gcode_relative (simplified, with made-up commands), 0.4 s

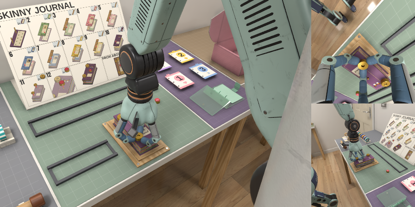R 360 -9 44, 0 -1 -100, 96 28 -1, 19, tips 0 -18 132, 15 8 132, -15 8 132. Base. Camera -40 278 582, 59 -50 -64, -59 -80 7

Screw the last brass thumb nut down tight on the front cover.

G91 G1 X0.5 Y-0.1 Z0.6 A-0.1 B-0.3 C-51.4 S3.8
